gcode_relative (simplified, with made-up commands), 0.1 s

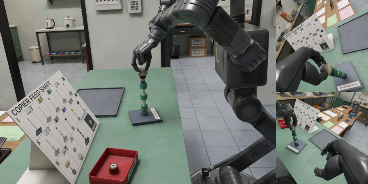R 376 -194 337, -17 39 -91, 92 40 0, 26, tips 15 18 124, 15 75 125, 6 44 74, -10 40 66, -21 39 59. L 450 127 242, 0 0 -100, -91 -41 0, 19, tips 15 -30 124, 24 -65 125, 6 -65 125, -11 -43 56, -22 -42 51. Base. Camera 364 1199 540, 10 -93 -35, -99 -8 -6

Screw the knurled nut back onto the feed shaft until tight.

T1 G91 G1 X0.0 Y0.0 Z0.0 A0.0 B0.0 C0.0 S26.3
T2 G91 G1 X0.0 Y0.0 Z0.0 A-0.2 B-0.1 C-7.4 S4.5
